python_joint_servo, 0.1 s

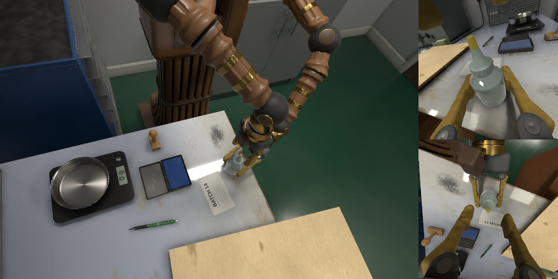R joints 113 -7 37 60 -35 -62 126, 560 -15 144, 0 0 -100, 100 8 0, 56. L joints 78 20 53 70 59 -32 24, 562 -20 36, 33 -91 -24, -94 -34 0, 50. Torso joints 356. Camera 758 -288 733, -39 28 -88, 35 93 14
right.servo_j([1.981, -0.125, 0.639, 1.045, -0.619, -1.076, 2.202])
right.gripper.move(0.056)
left.servo_j([1.361, 0.356, 0.932, 1.223, 1.031, -0.565, 0.421])
left.gripper.move(0.050)
torso.move(0.356)

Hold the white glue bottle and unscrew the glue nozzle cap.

right.servo_j([1.937, -0.136, 0.619, 1.033, -0.626, -1.040, 2.203])
left.servo_j([1.360, 0.355, 0.932, 1.221, 1.031, -0.565, 0.421])
left.gripper.move(0.040)
